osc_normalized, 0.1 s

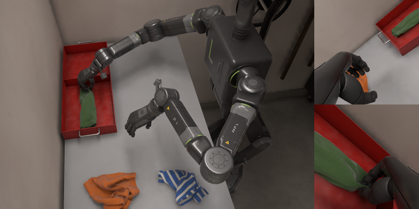R 652 -223 32, 6 1 -100, 100 7 6, 0, tips 16 34 125, 21 49 125, 5 49 126, -12 47 122, -27 85 110. L 426 171 192, 0 0 -100, -100 3 0, 47, tips 15 -16 124, 21 -78 125, 4 -78 125, -13 -78 122, -28 -80 110. Base. Camera 488 869 1234, -12 -61 -79, -98 18 0

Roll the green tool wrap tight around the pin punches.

[0.015, -0.001, -0.007, -0.001, 0.027, 0.000, 1.00, 0.000, 0.000, 0.000, 0.000, 0.000, 0.000, 0.000, 0.000, 0.000, 0.000, 0.000, 0.000, 0.000, 0.000, 0.000, 0.000, 0.000, 0.000, 0.000, 0.000, 0.000, 0.03, 0.000, 0.000, 0.000, 0.000, 0.000, 0.000, 0.000, 0.000, 0.000, 0.000, 0.000, 0.000, 0.000, 0.000, 0.000, 0.000, 0.000, 0.000]
